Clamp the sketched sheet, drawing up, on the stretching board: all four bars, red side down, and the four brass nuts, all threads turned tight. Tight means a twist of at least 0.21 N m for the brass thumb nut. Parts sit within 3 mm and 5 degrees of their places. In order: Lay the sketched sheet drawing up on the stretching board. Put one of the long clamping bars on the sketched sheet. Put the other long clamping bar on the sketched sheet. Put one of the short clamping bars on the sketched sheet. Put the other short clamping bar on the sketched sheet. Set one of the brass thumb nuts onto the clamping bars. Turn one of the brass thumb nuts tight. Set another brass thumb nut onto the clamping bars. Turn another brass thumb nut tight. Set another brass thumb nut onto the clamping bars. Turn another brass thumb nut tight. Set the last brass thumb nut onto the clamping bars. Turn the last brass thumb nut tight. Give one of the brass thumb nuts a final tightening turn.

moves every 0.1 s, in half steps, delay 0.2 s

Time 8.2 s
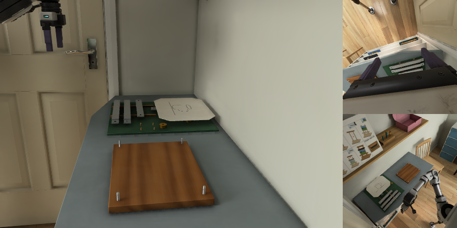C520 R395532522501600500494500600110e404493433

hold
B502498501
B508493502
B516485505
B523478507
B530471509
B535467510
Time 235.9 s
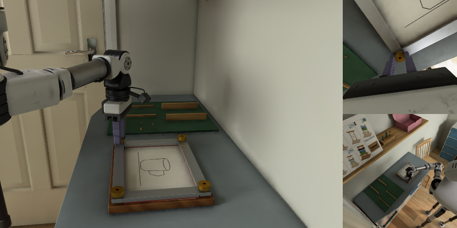C520 R468589441501600498477498403025e423535364

R500500500500496500500
hold
hold
hold
hold
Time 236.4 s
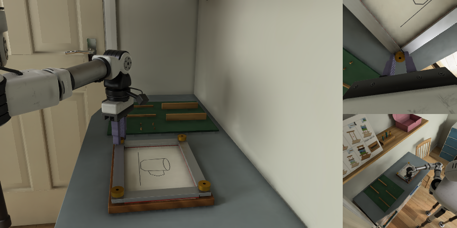C520 R468589441500600498471498404025e423535364

R500500500500512500500
R500500500500524500500
R500500500500522500500
hold
hold
R500500500500504500515
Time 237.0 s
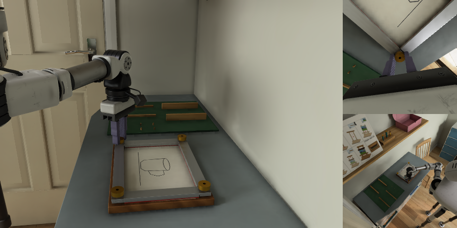C520 R468589441500600498461499408025e423535364

hold
hold
hold
hold
hold
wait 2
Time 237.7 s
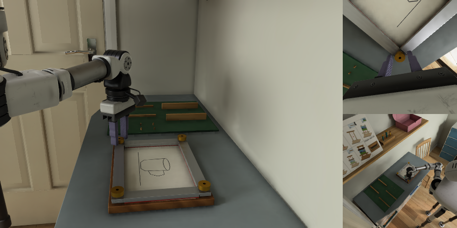C520 R468589441500600498460499408040e423535364

R500478500
R500454500
R500432500
R500420500
R502418499
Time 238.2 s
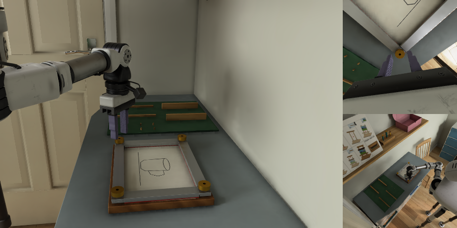C520 R468580441500600498460499409040e423530363

R501424497e501424504
R500442500
R500462500
R500482500
hold
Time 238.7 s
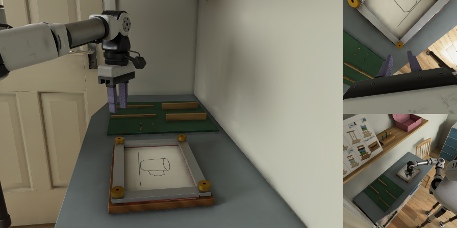C520 R467562441500600499460499408040e424516364

hold
hold
hold
hold
hold
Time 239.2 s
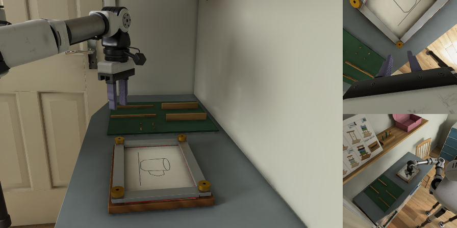C520 R468561441500600499460499408040e424516364

hold
hold
hold
hold
hold
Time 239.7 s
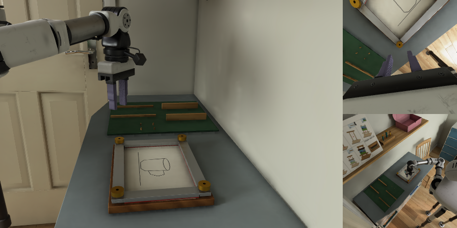C520 R468562441500600499460499408040e424516364

done
